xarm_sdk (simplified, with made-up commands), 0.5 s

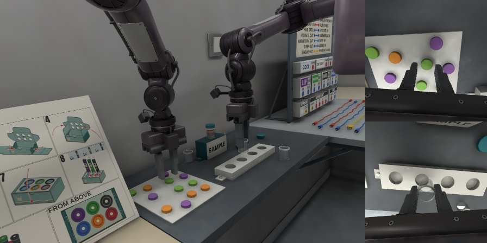R 393 -19 76, -1 0 -100, 18 -98 0, 29. L 489 201 35, 0 0 -100, -14 -99 0, 31. Base. Camera -10 601 324, 71 -67 -23, -70 -71 -9
right.set_servo_cartesian([393.3, -19.3, 76.3, -179.9, 0.4, 10.4])
right.set_gripper_position(226)
left.set_servo_cartesian([489.2, 200.8, 35.3, 179.9, -0.1, -7.8])
left.set_gripper_position(240)
base.move(0.0, 0.0, 0.0)

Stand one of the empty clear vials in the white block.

right.set_servo_cartesian([391.5, 52.1, 58.4, -179.9, 0.2, 11.3])
right.set_gripper_position(199)
left.set_servo_cartesian([488.9, 201.0, 35.1, 179.9, -0.1, -7.8])
base.move(0.1, -0.1, 0.0)
